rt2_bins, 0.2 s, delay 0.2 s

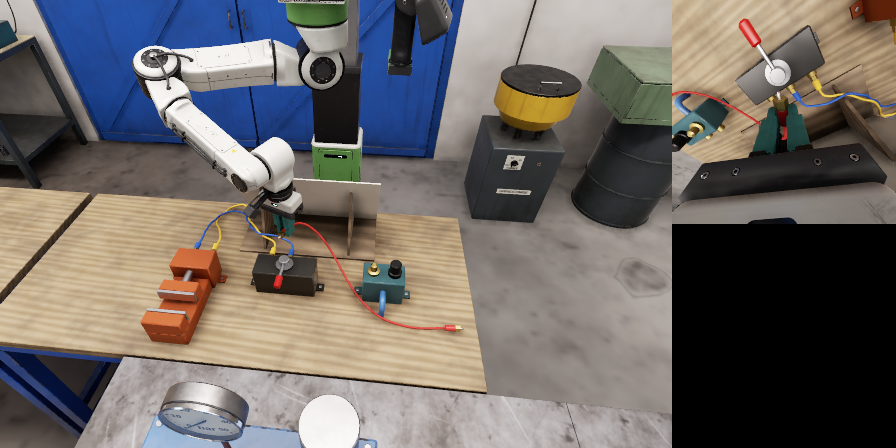R 595 -60 198, -6 2 -100, -38 -93 0, 14. Base. Camera 1309 154 900, -73 -9 -68, -11 99 -1

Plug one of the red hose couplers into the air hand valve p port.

0 111 140 98 129 129 154 255 128 128 128
